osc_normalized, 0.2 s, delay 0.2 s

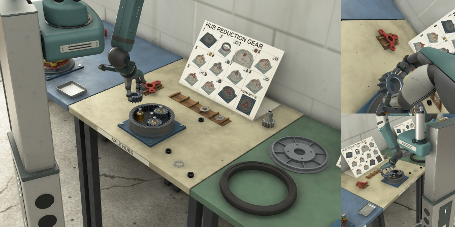R 340 197 104, 2 -3 -100, 81 59 0, 48, tips 15 15 125, 23 79 125, 6 77 125. Base. Camera -263 -1368 1084, 37 76 -54, 91 -42 3

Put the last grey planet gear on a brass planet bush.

[-0.009, -0.109, -0.011, -0.005, -0.005, -0.068, 0.32, 0.000, 0.000, 0.000, 0.000, 0.000, 0.000, 0.000, 0.000, 0.000, 0.000, 0.000, 0.000]
